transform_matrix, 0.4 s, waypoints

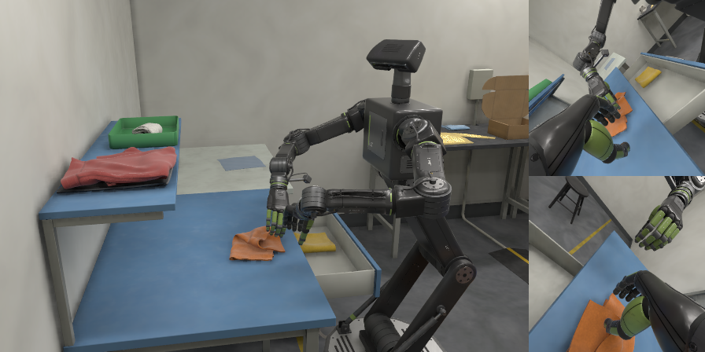R 476 110 902, 19 2 -98, 3 100 3, 47, tips 15 16 124, 21 77 126, 4 78 125, -13 79 122, -28 81 109. L 443 290 967, 14 -24 -96, 7 97 -24, 46, tips 15 -16 124, 21 -78 125, 4 -77 126, -13 -78 121, -28 -80 110. Base. Camera 725 1529 1574, -13 -94 -31, -99 15 -1
right matrix: -0.981 0.027 0.194 0.476 0.032 0.999 0.022 0.110 -0.194 0.028 -0.981 0.902; gripper: 0.047; thumb: 0.015 0.016 0.124; index: 0.021 0.077 0.126; middle: 0.004 0.078 0.125; ring: -0.013 0.079 0.122; little: -0.028 0.081 0.109
left matrix: -0.988 0.071 0.135 0.443 0.036 0.969 -0.243 0.290 -0.148 -0.235 -0.961 0.967; gripper: 0.046; thumb: 0.015 -0.016 0.124; index: 0.021 -0.078 0.125; middle: 0.004 -0.077 0.126; ring: -0.013 -0.078 0.121; little: -0.028 -0.080 0.110
base: 0.000 0.000 0.000

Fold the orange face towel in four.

right matrix: -0.975 0.020 0.221 0.470 0.009 0.999 -0.048 0.111 -0.222 -0.045 -0.974 0.837; middle: 0.004 0.077 0.125; ring: -0.013 0.078 0.122; little: -0.028 0.080 0.109
left index: 0.021 -0.077 0.125; middle: 0.004 -0.078 0.126; ring: -0.013 -0.077 0.121; little: -0.028 -0.079 0.110
